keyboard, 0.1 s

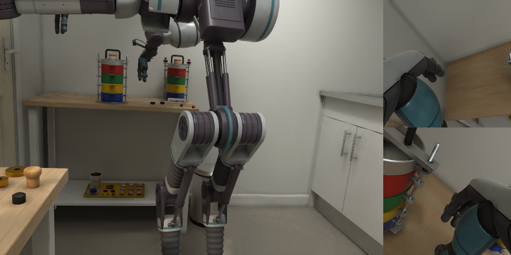R -264 96 1765, -1 100 3, -34 -3 94, 44, tips 21 26 154, 33 89 155, 9 91 155. L -625 -112 1551, 0 100 0, 47 0 -88, 119, tips 21 23 147, 30 -140 148, 6 -140 149. Base. Camera 1023, 1 20 98, 100 -7 0

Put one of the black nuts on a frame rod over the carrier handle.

R> d14 f17 w2 q1 x4 thumb 0 3 0
